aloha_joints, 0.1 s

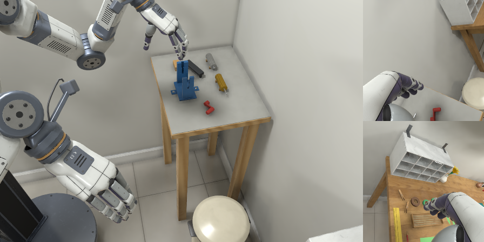R joints 73 26 -64 116 -135 106 -107, 519 -48 338, 0 0 -100, 100 0 0, 96, tips 15 -12 123, 21 106 124, 4 106 125, -13 107 122, -28 104 102. L joints 13 35 34 126 46 -113 -1, 421 439 306, 0 0 -100, -100 -2 0, 96, tips 15 11 123, 21 -104 125, 4 -105 125, -13 -105 122, -28 -103 103. Torso joints 792. Camera 765 -264 886, -25 61 -76, 92 38 1
[0.221, 0.609, 0.586, 2.199, 0.794, -1.975, -0.023, 1.00, 0.015, 0.011, 0.123, 0.021, -0.104, 0.125, 0.004, -0.105, 0.125, -0.013, -0.105, 0.122, -0.028, -0.103, 0.103, 1.281, 0.447, -1.120, 2.029, -2.348, 1.846, -1.872, 1.00, 0.015, -0.012, 0.123, 0.021, 0.106, 0.124, 0.004, 0.106, 0.125, -0.013, 0.107, 0.122, -0.028, 0.104, 0.102, 0.792]

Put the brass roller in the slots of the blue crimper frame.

[0.145, 0.674, 0.562, 2.122, 0.754, -1.836, 0.060, 0.80, 0.015, -0.002, 0.124, 0.021, -0.090, 0.126, 0.004, -0.093, 0.125, -0.013, -0.094, 0.122, -0.028, -0.095, 0.107, 1.283, 0.446, -1.119, 2.028, -2.347, 1.848, -1.872, 1.00, 0.015, -0.012, 0.123, 0.021, 0.106, 0.124, 0.004, 0.106, 0.125, -0.013, 0.107, 0.122, -0.028, 0.104, 0.102, 0.791]
